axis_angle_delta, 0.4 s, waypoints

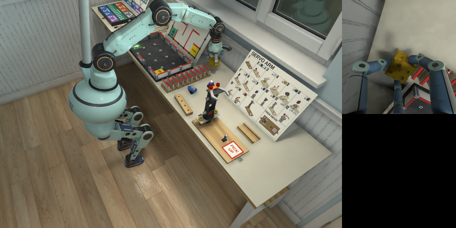R 640 -94 834, 15 1 -99, -99 -3 -15, 47, tips 0 -28 144, 30 14 146, -31 14 146. Base. Camera -188 -1098 1734, 30 59 -75, 90 -44 2

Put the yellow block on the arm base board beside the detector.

position: -6.3 -9.3 5.9; rotation: 0.08 0.40 0.91 1.1; gripper: 3.3; thumb: 0.0 0.5 -0.2; index: -1.7 -0.4 -0.5; middle: 1.7 -0.4 -0.6
base: 0.0 -0.1 0.0
